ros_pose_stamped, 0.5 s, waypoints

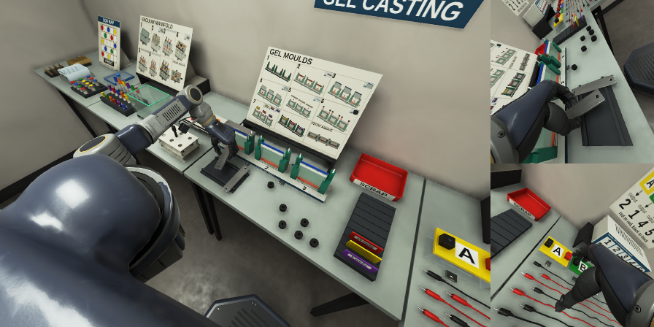R 452 -359 203, 0 0 -100, 100 0 0, 96, tips 15 -12 123, 21 106 124, 4 106 125, -13 107 122, -28 104 102. L 464 426 74, -1 0 -100, -32 95 1, 24, tips 15 -27 124, 24 -66 125, 6 -66 126, -10 -41 57, -21 -40 52. Base. Head 37 49. Camera 95 48 618, 52 40 -75, 60 -80 0
right_pose: {position: {x: 0.4523, y: -0.3589, z: 0.2033}, orientation: {x: 0.707, y: 0.707, z: -0.002, w: 0.001}}
right_gripper: {position: 0.0960}
right_thumb: {thumb_x: 0.0149, thumb_y: -0.0120, thumb_z: 0.1231}
right_index: {index_x: 0.0211, index_y: 0.1056, index_z: 0.1242}
right_middle: {middle_x: 0.0040, middle_y: 0.1063, middle_z: 0.1253}
right_ring: {ring_x: -0.0125, ring_y: 0.1067, ring_z: 0.1216}
right_little: {little_x: -0.0282, little_y: 0.1044, little_z: 0.1022}
left_pose: {position: {x: 0.4643, y: 0.4258, z: 0.0743}, orientation: {x: 0.162, y: -0.987, z: -0.003, w: 0.002}}
left_gripper: {position: 0.0236}
left_thumb: {thumb_x: 0.0152, thumb_y: -0.0272, thumb_z: 0.1241}
left_index: {index_x: 0.0238, index_y: -0.0660, index_z: 0.1249}
left_middle: {middle_x: 0.0064, middle_y: -0.0656, middle_z: 0.1256}
left_ring: {ring_x: -0.0096, ring_y: -0.0411, ring_z: 0.0574}
left_little: {little_x: -0.0211, little_y: -0.0398, little_z: 0.0522}
base: {forward: 0.0000, left: 0.0000, turn_left: 0.000}
head: {pan: 0.647, tilt: 0.850}

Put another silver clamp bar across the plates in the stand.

right_pose: {position: {x: 0.4523, y: -0.3590, z: 0.2035}, orientation: {x: 0.707, y: 0.707, z: -0.002, w: 0.000}}
left_pose: {position: {x: 0.5203, y: 0.3544, z: 0.1396}, orientation: {x: 0.482, y: -0.876, z: -0.005, w: 0.004}}
left_gripper: {position: 0.0091}
left_thumb: {thumb_x: 0.0173, thumb_y: -0.0497, thumb_z: 0.1170}
left_index: {index_x: 0.0218, index_y: -0.0560, index_z: 0.1222}
left_middle: {middle_x: 0.0055, middle_y: -0.0530, middle_z: 0.1204}
left_ring: {ring_x: -0.0106, ring_y: -0.0420, ring_z: 0.0566}
left_little: {little_x: -0.0213, little_y: -0.0413, little_z: 0.0509}
base: {forward: 0.0000, left: -0.0001, turn_left: 0.000}
